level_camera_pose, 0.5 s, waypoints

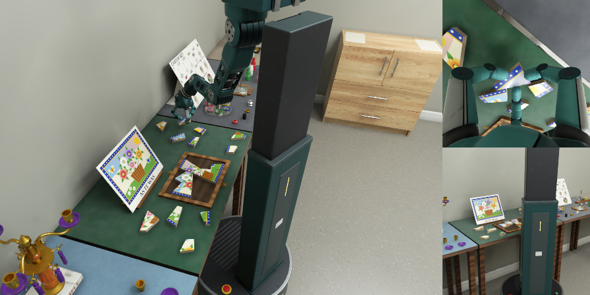R -172 908 1388, 0 100 0, 98 0 -20, 32, tips 0 -24 136, 20 12 135, -21 12 136. Base. Camera 952, 1 62 79, 100 -2 0
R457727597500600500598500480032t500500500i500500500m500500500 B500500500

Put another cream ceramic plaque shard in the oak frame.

R458726596500600500598500480017t500505497i494497497m507495495 B429500500
